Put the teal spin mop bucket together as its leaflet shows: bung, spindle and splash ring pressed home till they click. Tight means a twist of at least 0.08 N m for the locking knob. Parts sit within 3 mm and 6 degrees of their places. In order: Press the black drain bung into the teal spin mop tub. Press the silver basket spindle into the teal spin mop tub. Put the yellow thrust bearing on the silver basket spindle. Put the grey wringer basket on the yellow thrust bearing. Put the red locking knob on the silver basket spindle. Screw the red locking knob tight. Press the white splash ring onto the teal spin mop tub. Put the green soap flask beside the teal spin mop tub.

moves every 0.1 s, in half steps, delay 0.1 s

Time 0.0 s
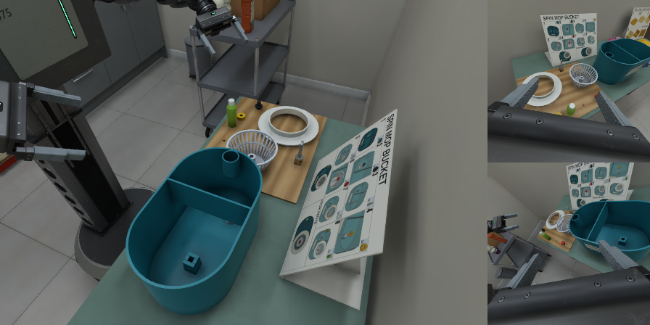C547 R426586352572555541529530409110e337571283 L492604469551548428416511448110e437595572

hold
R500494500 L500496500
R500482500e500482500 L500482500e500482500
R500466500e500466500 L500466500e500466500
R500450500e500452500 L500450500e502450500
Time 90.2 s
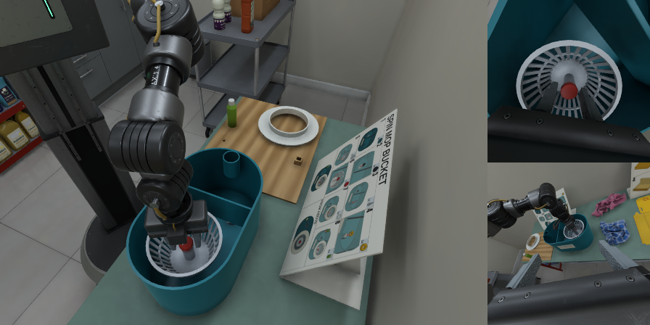C547 R388563316583555504485530406110e276548296 L470644322500600500599500514041e470554379

L500500502500500500486
hold
hold
hold
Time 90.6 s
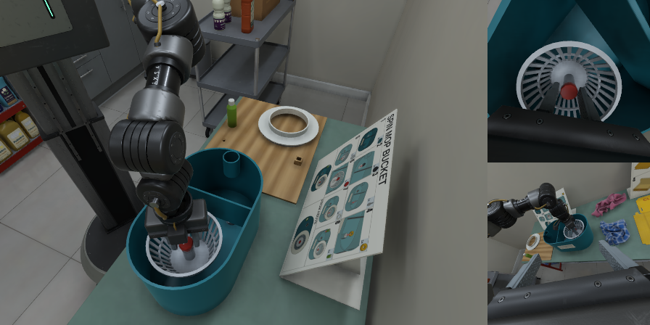C547 R388563316583555504485530406110e276548296 L470644322500600500599500514031e470554379

hold
hold
L500500500500544500500e498486494
L500500500500586500500
L500500500500612500500
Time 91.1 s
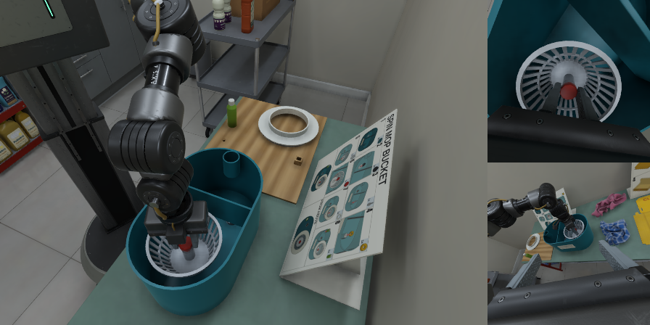C547 R388562316583555504485530406110e276548296 L470644322500600500600500496030e470554379

L500500500500614500500
L500500500500614500500
L500500500500612500500
L500500500500612500500
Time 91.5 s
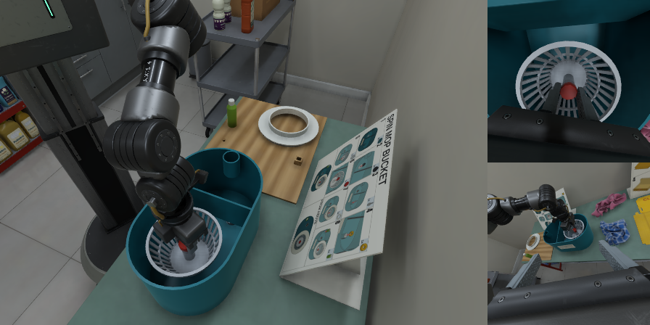C547 R388563316583555504485530406110e276548296 L470644322500600500569500428030e470549378

L500500500500614500500
L498500500500614500500e496486496
L498498500500614500500e500498498
L498498500500612500500
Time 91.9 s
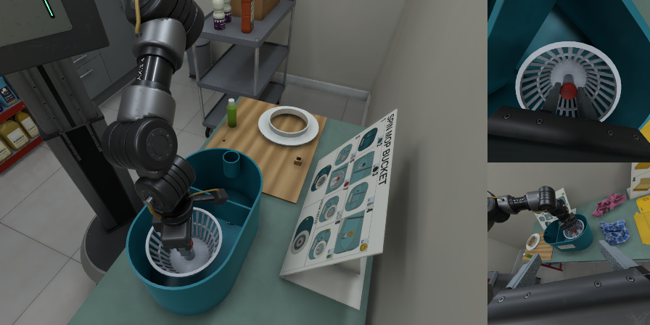C547 R388563316583555504485530406110e276548296 L470644322500600500489500401030e469545377

L500498500500614500500e500500500
L500498500500614500500e498498500
L502498500500614500500e500502500
L502498502500614500500e502496500
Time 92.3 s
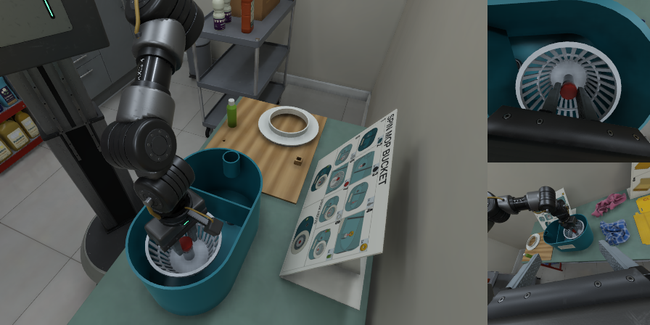C547 R388562316583555504485530406110e276548296 L470644322500600500422500437030e469545377

L502498502500614500500e502498500
L502498502500614500500e502498500
L500498500500614500500e500502500
L500498502500614500500e502502500
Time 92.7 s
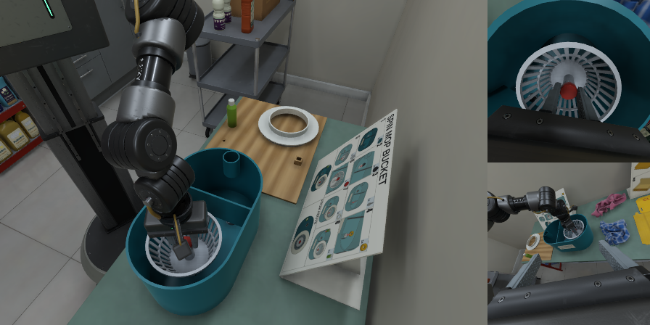C547 R388563316583555504485530406110e276548296 L470644322500600500401500510030e469545377

L502498502500614500500e502500500
L502498500500614500500e500498498
L502498500500614500500e498496498
L500498500500614500500e500502498
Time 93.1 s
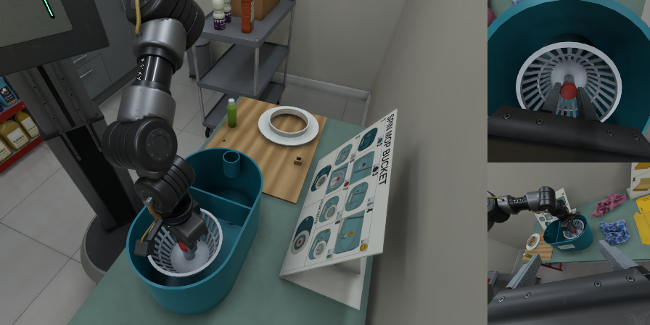C547 R388563316583555504485530406110e276548296 L470644322500600500437500577030e469545377

L500498500500612500500
L500498500500598500500
L500498500500584500500
L500498500500566500500
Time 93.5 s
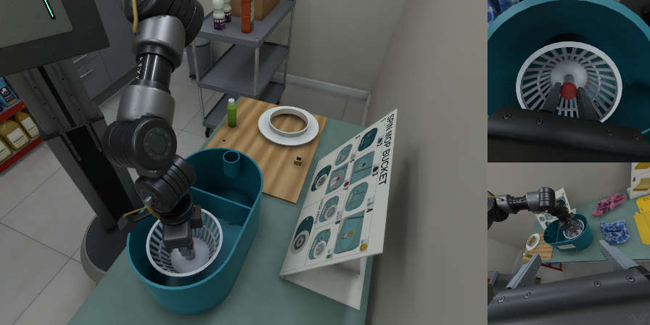C547 R388562316583555504485530406110e277548296 L470644322500600500493500600031e469544377

L498498500500554500500
L498498500500534500500
hold
hold
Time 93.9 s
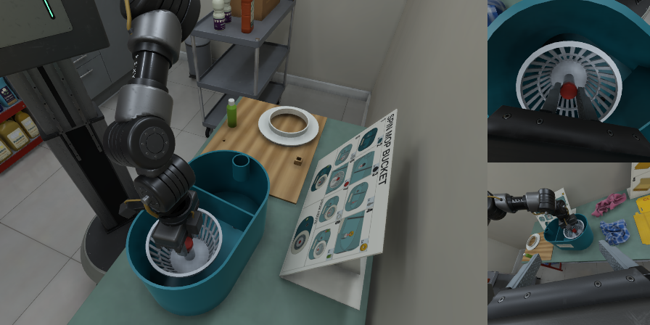C547 R388563316583555504485530406110e277548296 L470644322500600500523500597030e468541376

hold
hold
hold
L502496500
hold
hold
L500496500500500500511
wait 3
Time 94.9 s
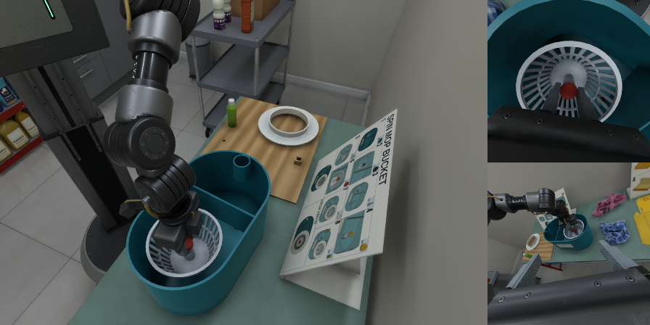C547 R388563316583555504485530406110e277548296 L470644321500600500523500597040e468541376

hold
hold
L500490502
L500468502
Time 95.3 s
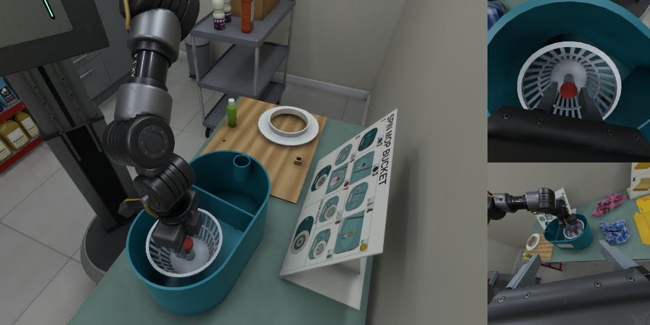C547 R388563316583555504485530406110e277548296 L470643322500600500524500597041e468541376

L500452500
L500452500
L500466502
L500482502
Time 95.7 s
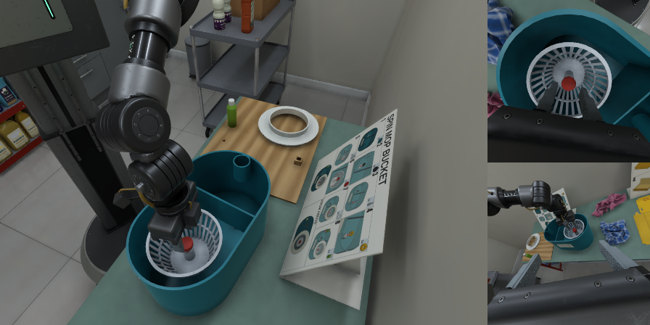C547 R387563316583555504485530406110e277548296 L470635322500600500524500597041e469535377

hold
L500500500
hold
hold
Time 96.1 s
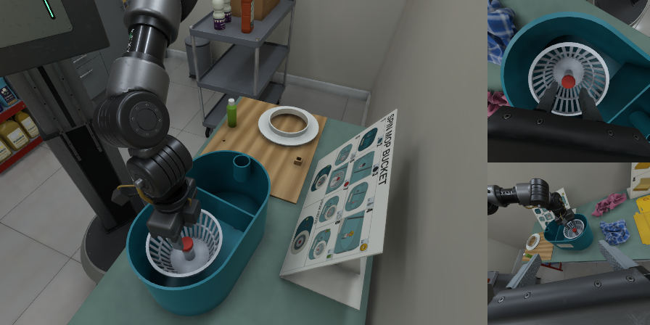C547 R388563316583555504485530406110e277548296 L470634322500600500523500597041e469533377

hold
hold
L500502500
hold
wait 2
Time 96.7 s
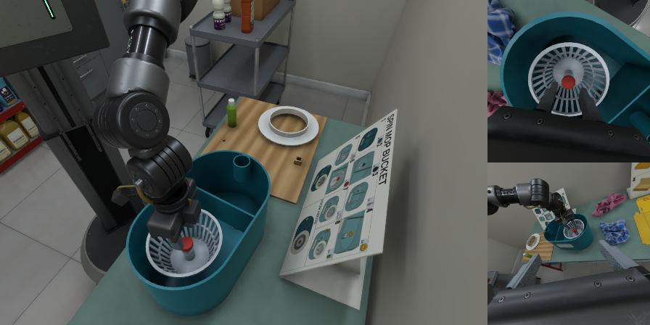C547 R388563316583555504485530406110e277548296 L470634322500600500523500597041e469534377

L502480506500488502500
L506460514500474504493
L515448525500464504500
L523454537502460504500
L526462545502458504500
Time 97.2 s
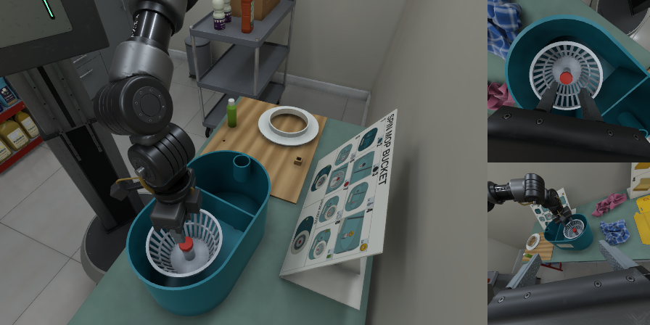C547 R387563316583555504485530406110e277548296 L471628324498600500509500600039e473529380

L528468549500458506500
L530476551500460506500
L532482553500458506500
L532488555500458504500
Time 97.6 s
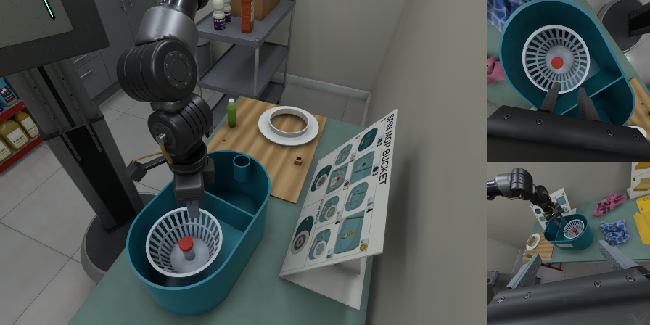C547 R388563316583555504485530406110e276548296 L478621334495600499478500597034e487524393

L532490555498458504500
L534494555498460504500
L534498555498460506500
L534500555498460506500
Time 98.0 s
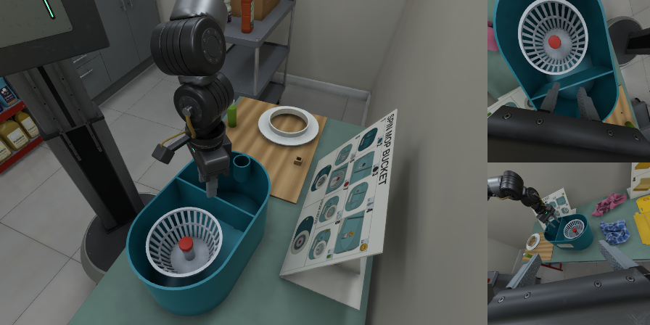C547 R388563316583555504485530406110e276548296 L484619345493600496451500587034e498524406

L534502555498460504500
L532502555498460504500
L532504555498458504500
L534506553496458504500
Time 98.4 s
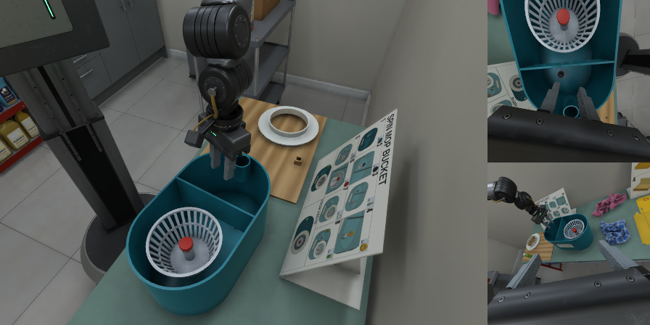C547 R388563316583555504485530406110e276548296 L491620356491599491429500570034e506526419

L534508555496460502500
L534506555496460502500
L534506553496460502500
L534508553496458502500
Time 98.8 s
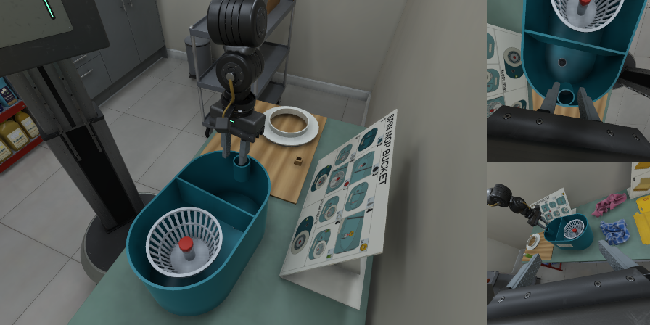C547 R388563316583555504485530406110e276548296 L498621367493599486412500547034e512529434

L534510553496458502500
L534512553496458502500
L536512553496460502500
L536512555496460500500
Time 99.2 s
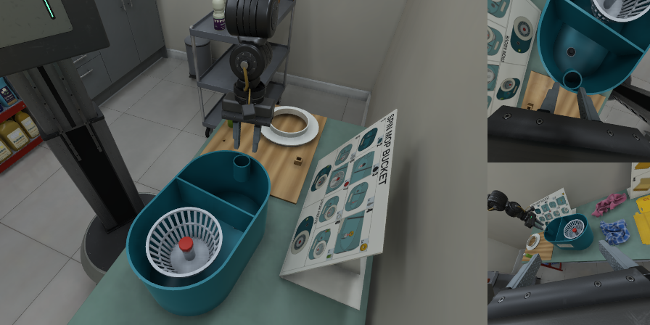C547 R388563316583555504485530406110e277548296 L504623376496598482403500524034e515531444

L536512555494460500500
L534512553494460500500
L534514553494458500500
L534514553496458498500
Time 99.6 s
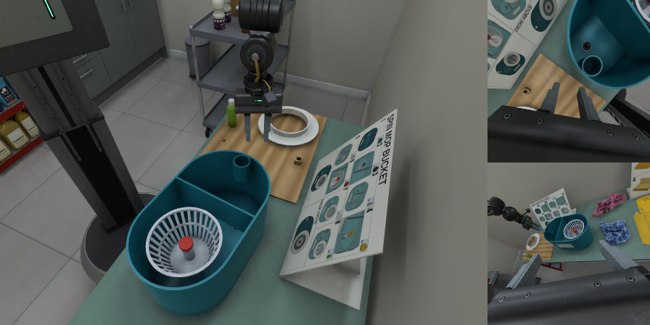C547 R388563316583555504485530406110e277548296 L511625387501598478400500496034e516534458

L536516553496460498500
L536516553496460498500e496510552
L534516553496460498500e494508550
L534516555496458498500e492510550
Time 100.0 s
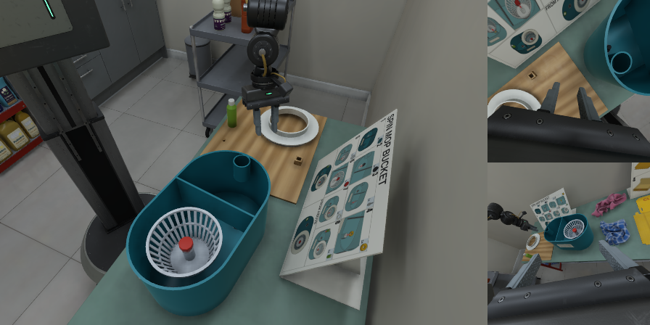C547 R388562316583555504485530406110e276547296 L519629398509597476406500465034e515537472

L534520555496458498500e492516548
L536518553496460496500e488512546
L534520553496460496500e493512542
L534520553496460496500e491510538
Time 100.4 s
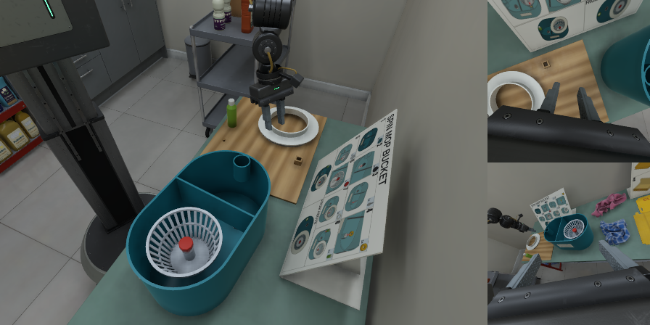C547 R388562316583555504485530406110e276548296 L525632408517596477418500442034e514540479

L534522553496458496500
L534524555496458496500
L534526555496460496500
L534528551498460496500
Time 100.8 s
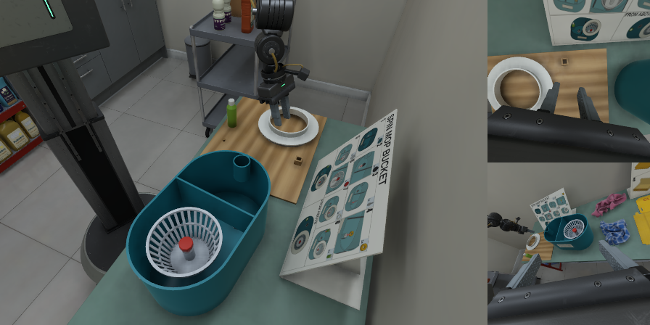C547 R388563316583555504485530406110e276548296 L532636418525595480438500422034e512542486

L532532551498460496500
L530536549498460494500
L528538549498458494500
L525542543498458494500
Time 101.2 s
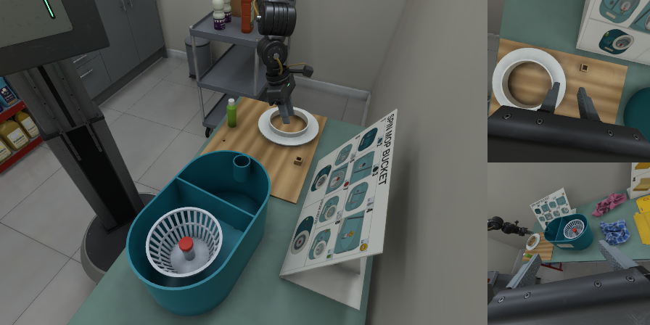C547 R388563316583555504485530406110e277548296 L540644430533594488465500406034e511545490

L521546537498460494500
L515550527500464496500
L509544516500470496500
L504528506500482498500
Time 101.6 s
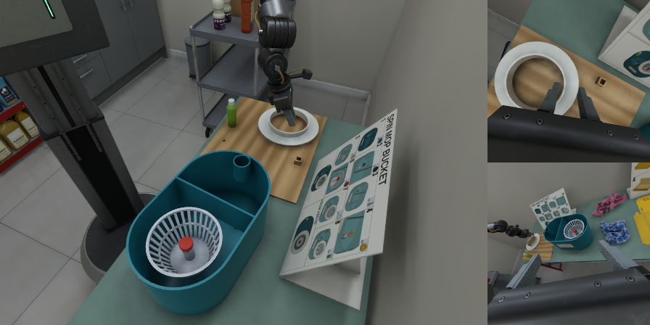C547 R388562316583555504485530406110e277548296 L543652436538592496488500401034e512548487

Le504498486
hold
hold
hold
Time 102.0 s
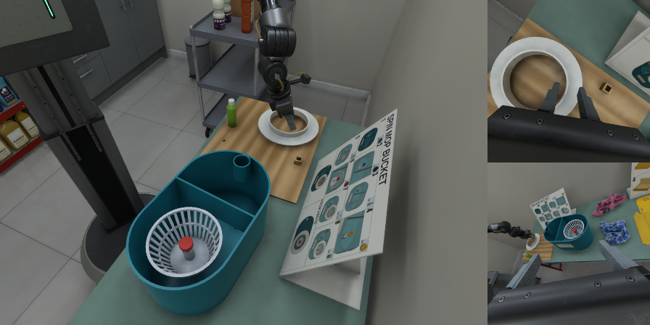C547 R388562316583555504485530406110e276548296 L544655437539592499496500400034e513549484

L500518502
L500536502
L498550502
L498550502
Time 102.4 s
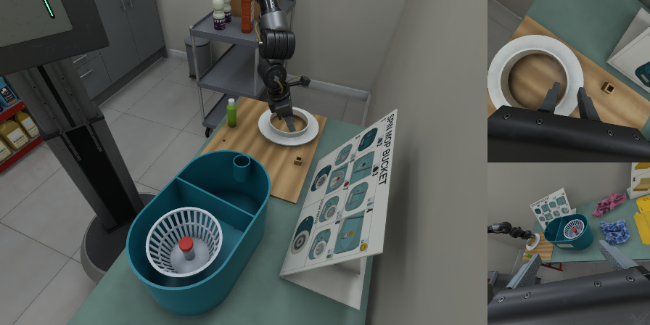C547 R387563316583555504485530406110e276548296 L544659437539592499496500400034e513550483

L500544502
L500530500
L500516500
hold
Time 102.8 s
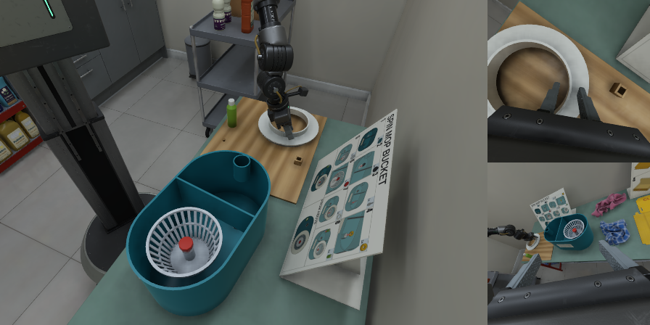C547 R388563316583555504485530406110e276548296 L544667437539592499496500400034e513555479

hold
L500498500500500500465
hold
hold
